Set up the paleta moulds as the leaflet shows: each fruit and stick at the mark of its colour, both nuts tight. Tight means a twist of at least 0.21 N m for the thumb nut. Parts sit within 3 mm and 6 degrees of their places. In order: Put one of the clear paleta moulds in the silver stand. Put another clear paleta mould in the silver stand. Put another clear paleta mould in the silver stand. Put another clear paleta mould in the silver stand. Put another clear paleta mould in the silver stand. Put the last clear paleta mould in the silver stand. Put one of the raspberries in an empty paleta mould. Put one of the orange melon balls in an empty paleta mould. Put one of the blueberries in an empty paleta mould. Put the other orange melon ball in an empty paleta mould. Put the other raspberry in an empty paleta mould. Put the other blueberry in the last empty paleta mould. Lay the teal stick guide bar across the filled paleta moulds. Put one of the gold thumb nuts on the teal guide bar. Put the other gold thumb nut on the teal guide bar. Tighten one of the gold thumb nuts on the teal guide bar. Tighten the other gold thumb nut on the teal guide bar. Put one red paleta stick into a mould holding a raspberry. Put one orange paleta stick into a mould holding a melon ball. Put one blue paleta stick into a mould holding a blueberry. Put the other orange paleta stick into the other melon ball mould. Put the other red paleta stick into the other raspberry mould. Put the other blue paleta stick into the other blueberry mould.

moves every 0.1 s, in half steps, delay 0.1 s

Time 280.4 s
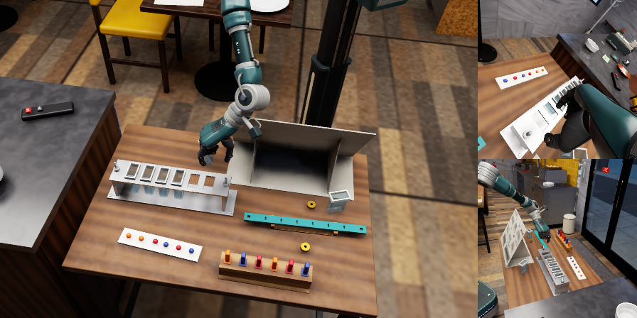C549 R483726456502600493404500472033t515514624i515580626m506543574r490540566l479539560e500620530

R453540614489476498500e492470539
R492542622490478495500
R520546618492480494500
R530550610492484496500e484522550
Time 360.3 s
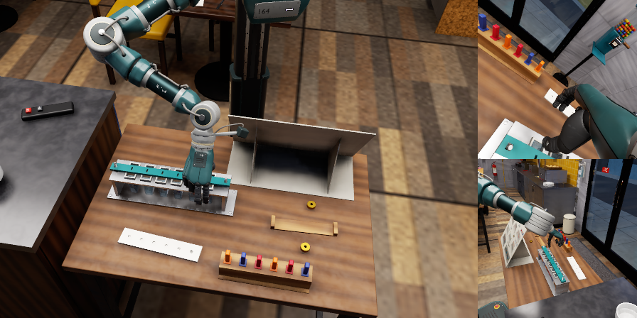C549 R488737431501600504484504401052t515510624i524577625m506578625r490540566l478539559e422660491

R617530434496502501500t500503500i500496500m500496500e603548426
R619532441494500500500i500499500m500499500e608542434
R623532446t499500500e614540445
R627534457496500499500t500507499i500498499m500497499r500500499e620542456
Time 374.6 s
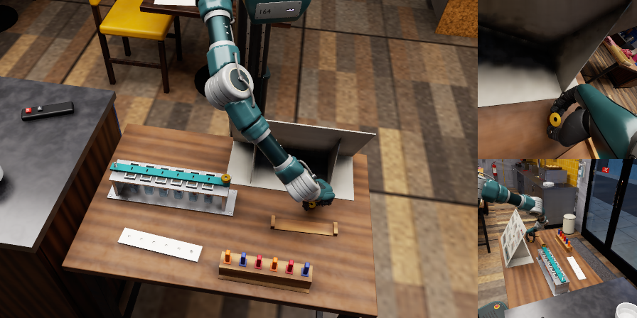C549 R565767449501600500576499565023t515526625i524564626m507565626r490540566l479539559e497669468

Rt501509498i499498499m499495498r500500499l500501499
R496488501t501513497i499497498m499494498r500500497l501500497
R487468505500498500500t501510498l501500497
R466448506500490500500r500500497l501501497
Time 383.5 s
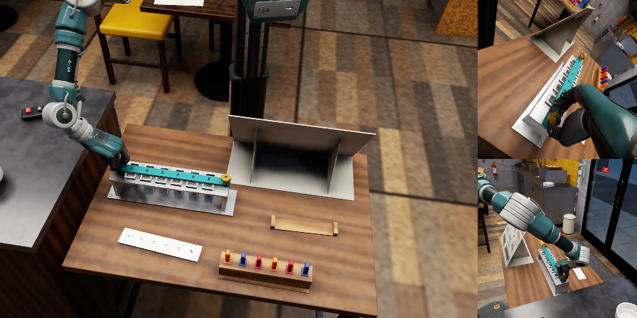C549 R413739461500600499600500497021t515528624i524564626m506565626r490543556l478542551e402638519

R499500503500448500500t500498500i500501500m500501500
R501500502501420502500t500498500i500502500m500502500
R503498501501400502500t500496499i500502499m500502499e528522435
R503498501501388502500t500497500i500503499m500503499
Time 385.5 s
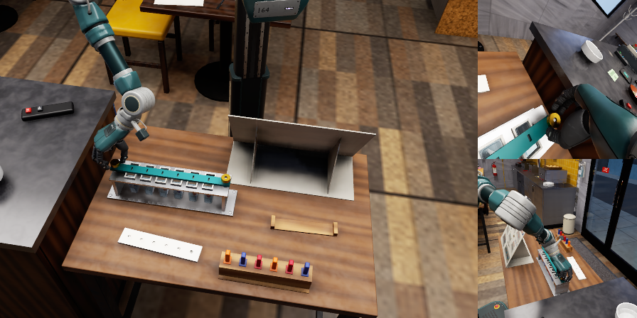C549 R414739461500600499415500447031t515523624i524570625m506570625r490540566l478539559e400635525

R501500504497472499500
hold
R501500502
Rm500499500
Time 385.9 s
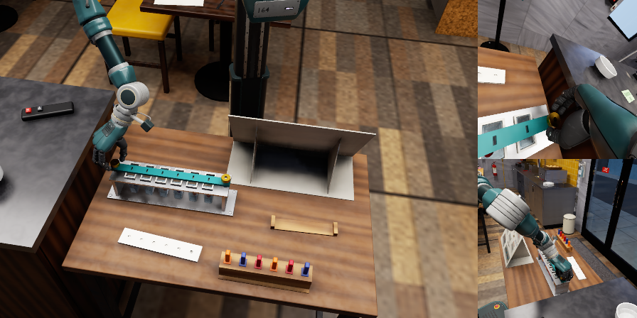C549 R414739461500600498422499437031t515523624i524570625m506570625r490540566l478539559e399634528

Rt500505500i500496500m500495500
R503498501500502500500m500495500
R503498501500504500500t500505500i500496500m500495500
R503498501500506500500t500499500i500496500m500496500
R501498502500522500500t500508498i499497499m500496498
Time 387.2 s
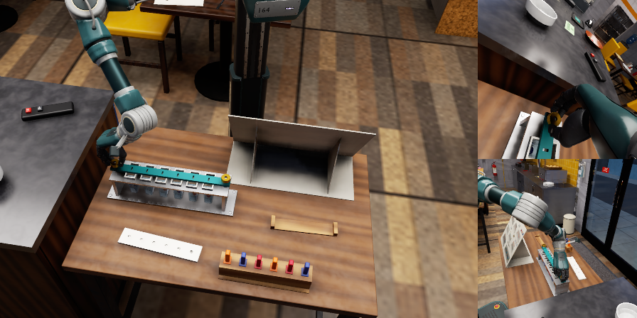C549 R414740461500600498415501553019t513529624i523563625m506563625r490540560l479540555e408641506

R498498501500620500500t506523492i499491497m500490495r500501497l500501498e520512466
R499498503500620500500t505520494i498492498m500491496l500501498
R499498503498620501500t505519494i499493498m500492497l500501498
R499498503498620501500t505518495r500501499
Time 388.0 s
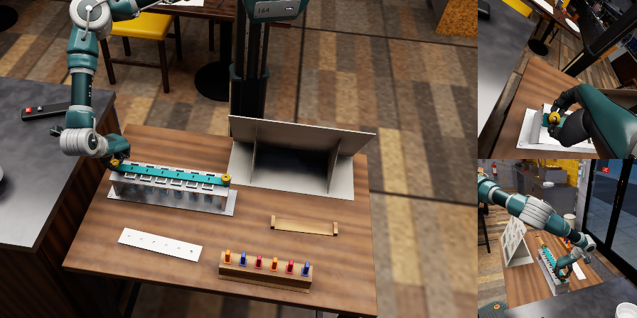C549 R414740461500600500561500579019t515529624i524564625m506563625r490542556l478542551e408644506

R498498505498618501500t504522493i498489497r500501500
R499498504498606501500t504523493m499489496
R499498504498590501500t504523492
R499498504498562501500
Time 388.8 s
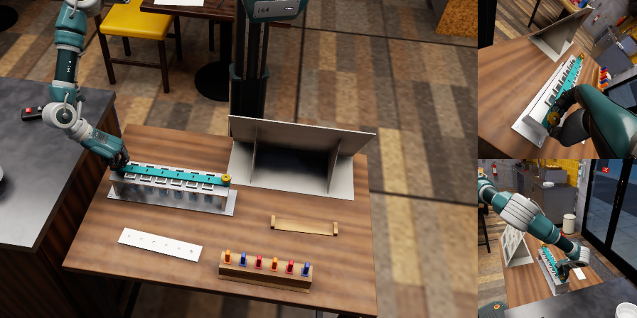C549 R413740461500600499600500495019t515529624i523564625m506563625r490543556l478542551e402638520

R501498504500498500500t501506499i499497499m500497499
R501498504500494500500t499500500i499500500m500499500
R501498504500474500500t500499500i500501500m500501500
R501498504500448500500i500501500
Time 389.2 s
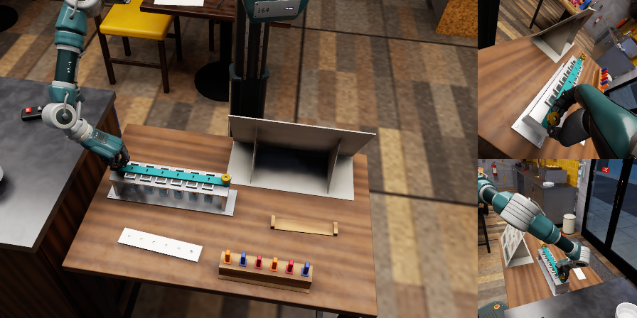C549 R413740461500600499600500503023t515527625i523566625m506564626r490543556l478542551e402639518

R501500504500420500500t500498500i500502500m500502500e522524443
R501500502501400502500t500497499i500503500m500503499
R502496499501388502500t500496499i500503500m500503499
R503498501501384502500t500498500
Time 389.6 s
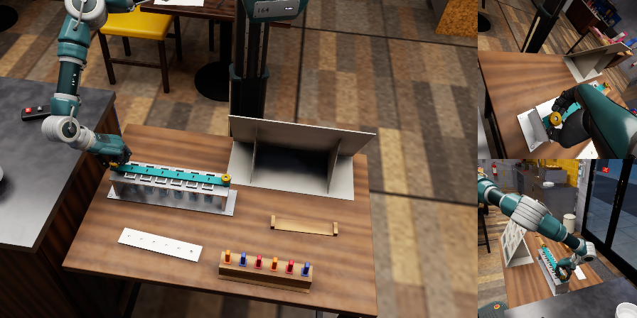C549 R413740461500600499584501554028t515525624i523568625m506568625r490543556l478542551e405642511

R503498501500382500500m500502500r500499501l500499501
R503498503500382500500r500498504l500500503
R503498501501382502500r500499503l500499504e512494479
R504498501501382502500r500499507l501497504
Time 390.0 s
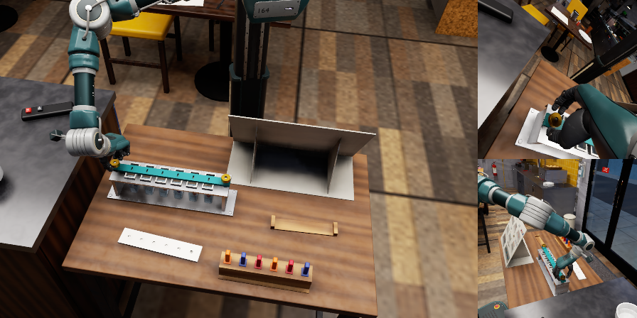C549 R413740462500600498507502600031t515524624i523570625m506570625r490541559l478541554e410644502

R504498501501382502500r500499505l501498504
R503498503500382500500r500499505l501499504
R503498503500382500500m501500500r500500502
R503498503500382500500r500500502
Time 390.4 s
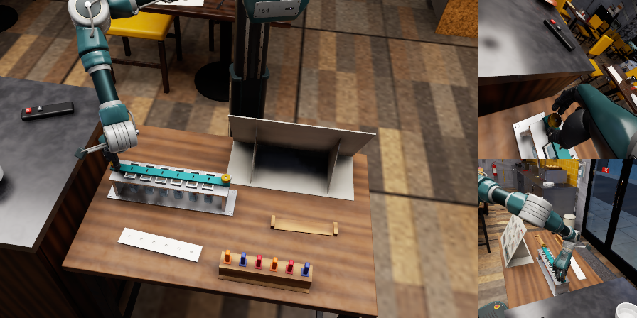C549 R413740461501600498438502579031t515524624i523570625m506570625r490540565l479539558e409642503

R503500501501382502500l500500501
R503500501500384500500
R503500503500384500500
R503498503498386501500
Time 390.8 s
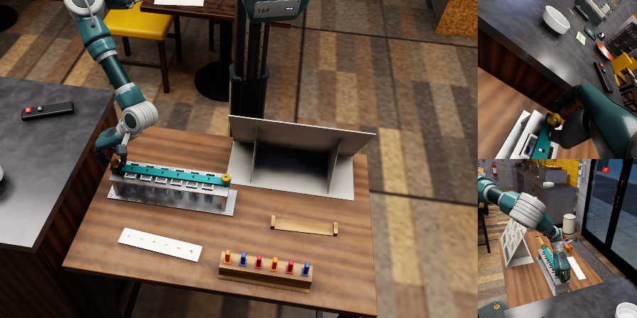C549 R414740461501600499400501508031t515524624i523570625m507570625r490540566l478539560e405640512

R503498503498396501500
R503498503497412499500
R501500504499440498500
hold
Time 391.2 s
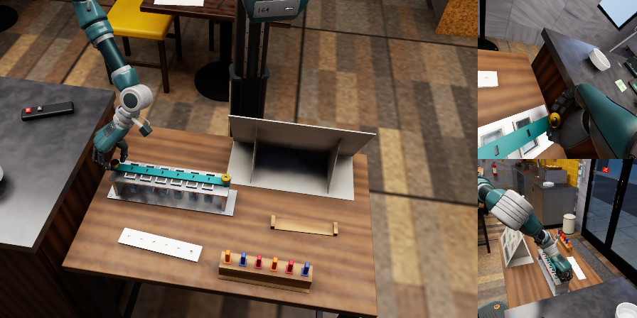C549 R414739461500600499418499442031t515524624i523570625m507570625r490540566l478539560e400635525

hold
hold
R501498502498500501500
Rt500503500i500497500m500497500
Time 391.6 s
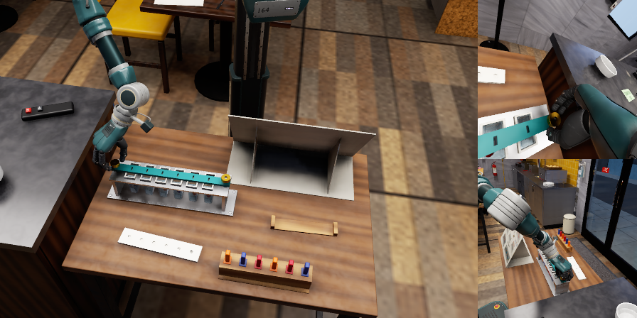C549 R414740461500600499422499437031t515524624i523570625m507570625r490540566l478539560e400634528

Rt500505500i500496500m500496500
R503498501500502500500i500496500m500496500
R503498501500504500500t500499500i500496500m500496500
R502498499500512500500t500501500i500501500m499500500
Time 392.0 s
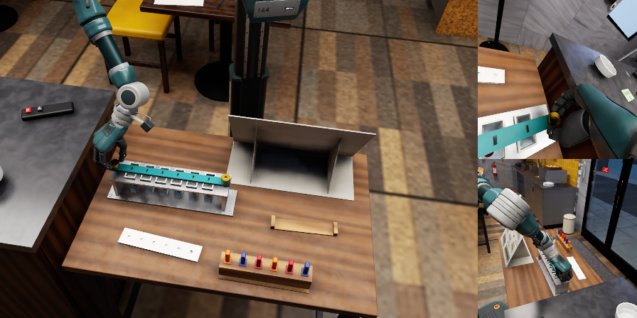C549 R414739461500600498421499438024t515526625i523565625m507566625r490540566l478539560e400634528

R502498499499538498500t502517495i499494498m499494497r500500498l501500499
R503498501500566500500t504532488i498486495m499487494r500500497l501500497
R502498499500592500500t505539482i498482493m499484492r500500497
R499498498500608500500i498482493m500485493r500500497l501500497e523520422
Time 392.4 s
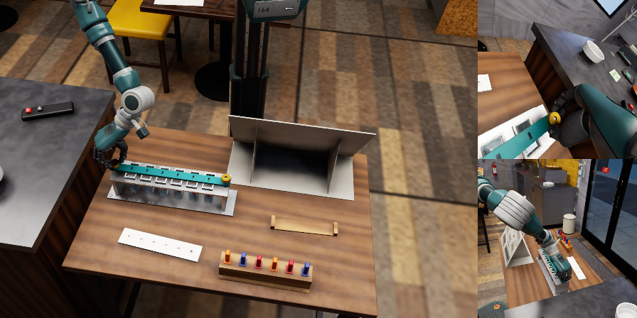C549 R414740461501600498403501475019t514530624i524564625m505563624r490540564l479539557e402637520

R498498501500616500500t506537483i497482493m500484493r500500497l501501497
R498498501501618502500t507535484i497483494m500485494r500500497
R498498501501620502500t508533486i497485495m499485494r500500497l500500498
R499498503500620500500t508530488i498487496m499487495r500501497l500500498
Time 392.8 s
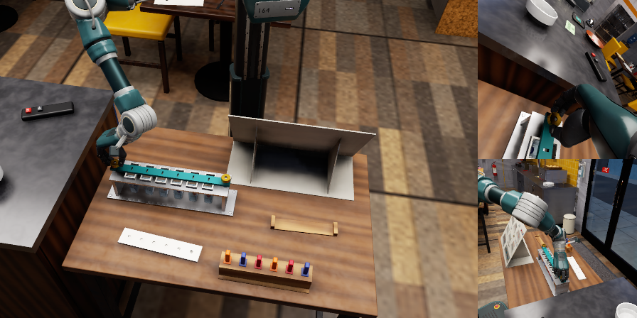C549 R414740461500600498415502553018t512530624i524563624m506563624r490540560l479540554e407640507

R499498503500620500500t508527490i498488496m500489495l500500498
R499498503500618500500t507524492i498489497m500490496r500501498l500501498
R499498503500618500500t506522493i498490497m500491497r500501498
R499498503500620500500t506521493m500492497l500501499e507508489
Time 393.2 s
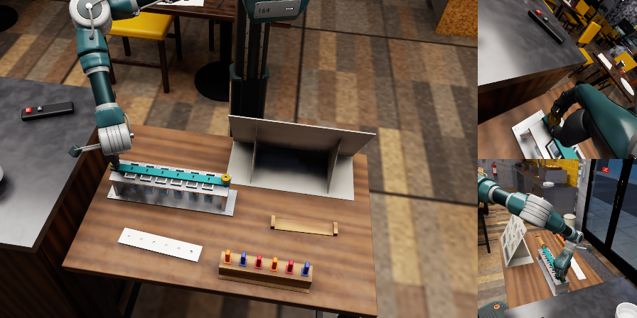C549 R414740461500600498482502598019t514529624i523564625m505563624r490541557l479540552e410644502

R499500503500620500500t505519494i499490497r499501499l500501499
R499498503500620500500i499491497m500493497r499501499
R499498504497620499500t505520494i499489497m500491497r499501499l500501500
R499500504498620501500t505522492i498488496m500491496
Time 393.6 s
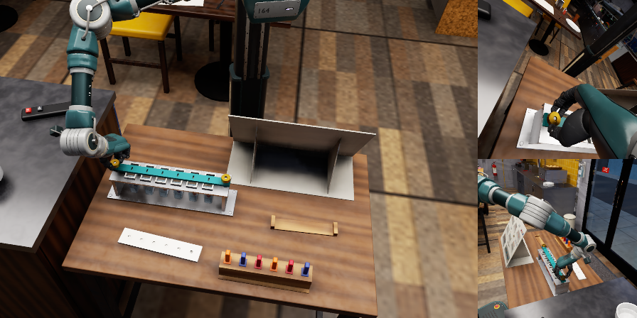C549 R414740461500600499561501580019t515529624i524564625m506563624r490542556l478541551e408644505

R499498504498618501500t504523492r500501500
R499498504498612501500m500491496
R499498504497598499500
R499498504499578498500
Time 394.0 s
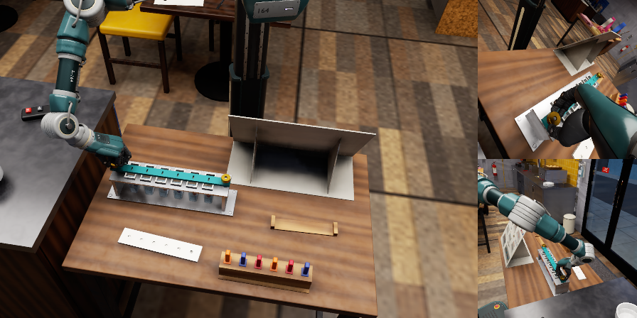C549 R413740461500600499599500515019t515530624i524564625m506563624r490543556l478542551e403640516

R501498504500546500500m500490496
Rt505524492
hold
Ri498487496
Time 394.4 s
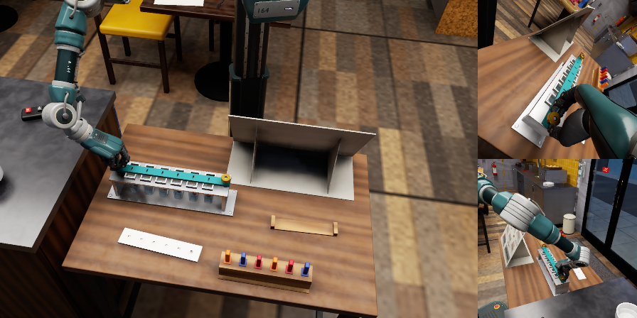C549 R413740461500600499600500495019t515530624i524564625m506563624r490543556l478542551e402639519

hold
Rt504523492i498488496
R502498506
Rt504522492m500491496
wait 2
R502498506500496500500t503515496i498492498m500494498
R502498506500488500500t501504499i499498499m500498499
R504498505500464500500t500499500i500501500m500501500
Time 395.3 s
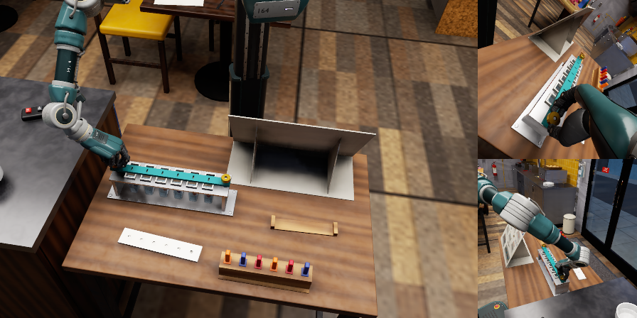C549 R413740461500600499600500496019t515529624i524564625m506564624r490543556l478542551e402638520

R502500506500436500500t500499500i501501500m500501500
R501500504501410502500t500499500i500502500m500502500
R503498501501394502500t500499500i500503500m500502500e530522434
R504498501501386502500t500497500m500503500
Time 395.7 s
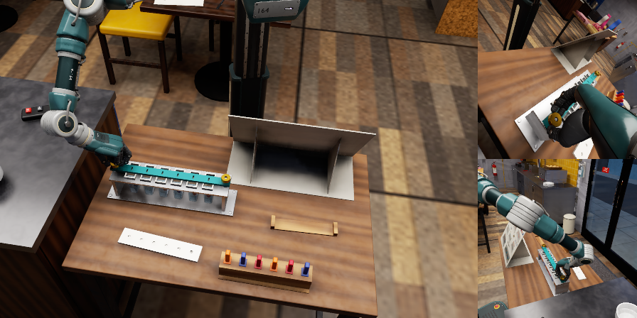C549 R413740462500600498590501544025t515527624i524566625m506566625r490543556l478542551e406643510

R502496499500382500500
R503498503501382502500m500500499
R501498502501382502500i500501500m501500500r500500503l500500502
R501500504501382502500m500501501r500500504l501498505
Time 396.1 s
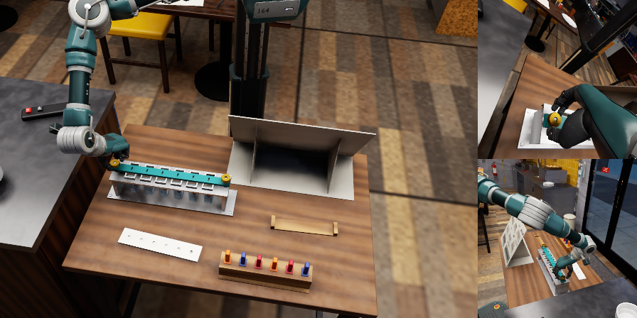C549 R414740462500600498539502592029t515524624i524568625m506569624r490543556l478542551e409644504

R503498501501382502500r500499504l500499503e504490488
R503498501501382502500r500496504l501498505
R504498501500382500500r500497504
R503500503500382500500
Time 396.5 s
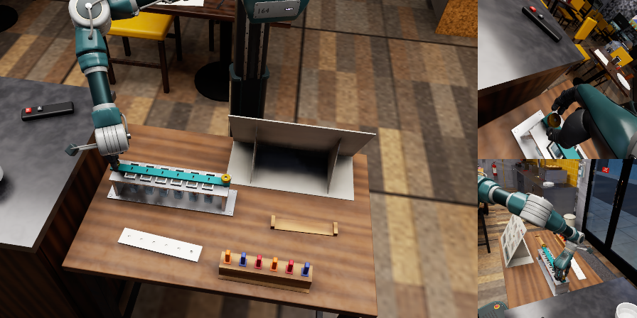C549 R413740461500600498458502591030t515524624i524569625m506570625r490541561l478540556e409642502

R503498503500382500500r500500502l500500502
R503498501499384503500r500500502
R503500501498384501500
R503500503500384500500r500501501
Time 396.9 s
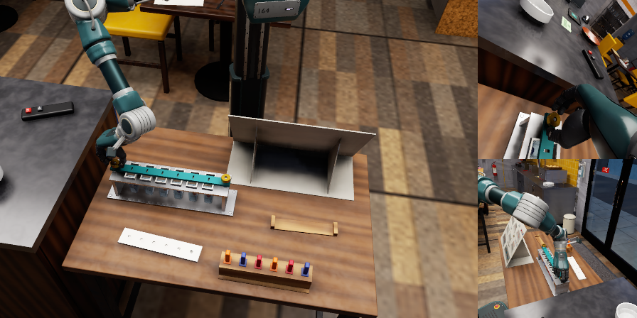C549 R414740461501600498402501520030t515524624i524569625m506570625r490539565l478539559e404639513

R501498504500388500500
R501498504498402501500
R501498504498422501500
R503500503498454501500
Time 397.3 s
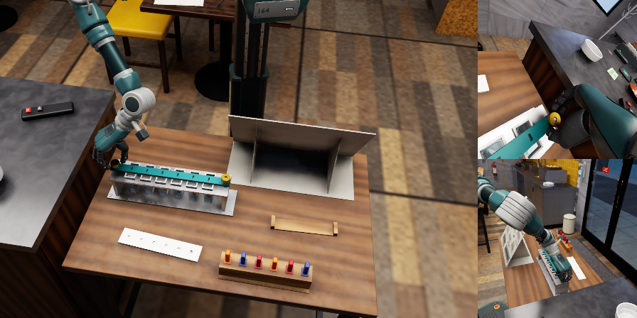C549 R414740461500600499414500448030t515524624i524569625m506570625r490540566l478539559e400635527

hold
R503500501499498498500
R501498502
hold
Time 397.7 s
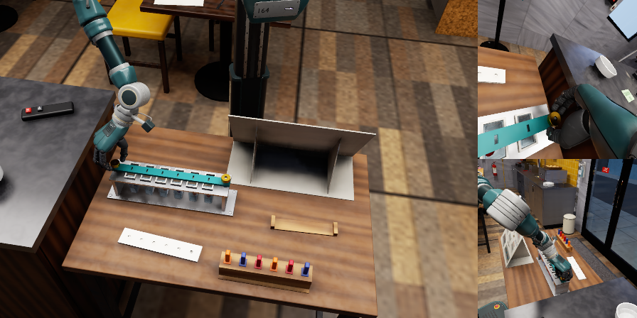C549 R414740461501600499422500437030t515524624i524569625m506570625r490540566l478539559e399634528

Rt500503500i500498500m500497500
Rt500505500i500496500m500495500
R501498502500502500500t500505500i500496500m500495500
R501498502500504500500t500505500i500496500m500495500
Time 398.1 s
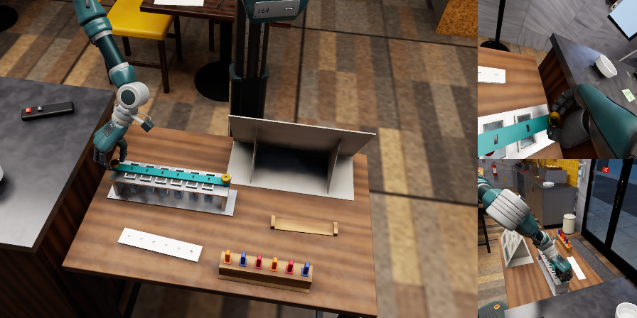C549 R414740461501600498422500437024t515527624i524567625m506566625r490540566l478539559e399634529

R503500501500510500500t500506499m500497499
R503500501500534500500t502521493i498491497m500491496r500500498l501500498
R502500499500562500500t504533486i497485495m499485493r500500497
R500500500500590500500t504530488i498486495m499486494r500500497l501500497
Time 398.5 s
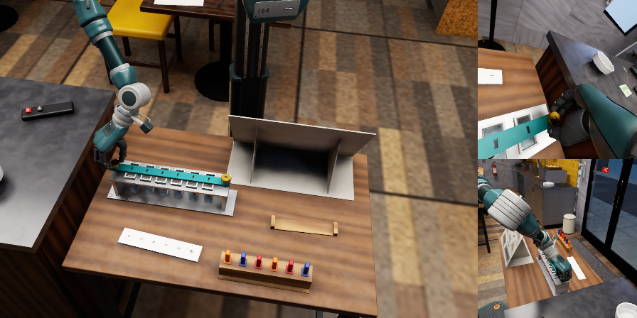C549 R414740462501600498416500446020t515529624i524565625m506564625r490540565l479539559e400635527

R500498500500606500500i498485495r500500497e523518422
R498498501501616502500t503527490i498486496r500500497l501500498
R498498501501618502500t503525491i498487496m500488495r500500497l500500498
R499498503500620500500t504523492i498490497m500489496r500500497l500500498
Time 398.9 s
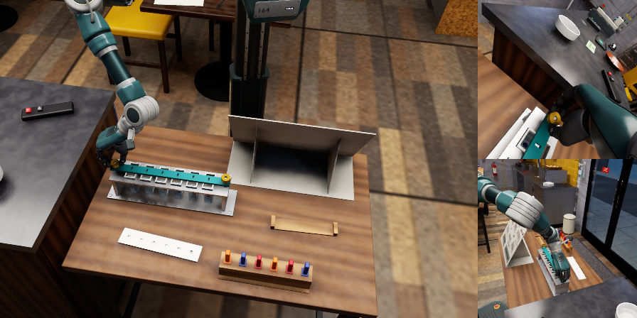C549 R414740461501600498403501522019t513530624i524564625m505563625r490540561l479539556e406640509

R499498503500620500500t505520493i498491497m501491496l500500498
R499498503500620500500t504518495i498493498m501492497r500501497l500501498
R499498503500618500500t504516495m500493497l500501498
R499498503500618500500i499494498
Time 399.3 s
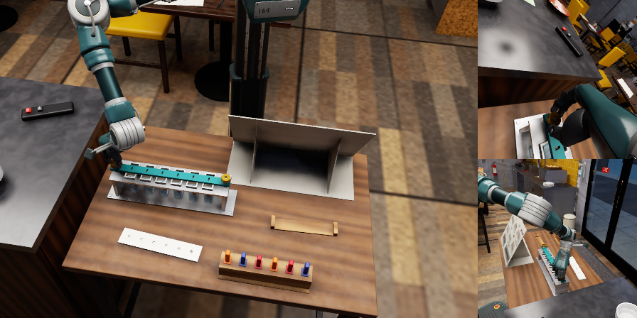C549 R414740461500600498442502582019t514529624i524564625m506564625r490540558l479540553e409642503

R499498504500620500500r500501499l500501499e507508489
R499498504499620498500t504518495i499493498m500492497l500501499
R499498504499620498500t504521494i499491498m500491497r499501499
R499498504500618500500t504523492i498490497m500490496r499501499
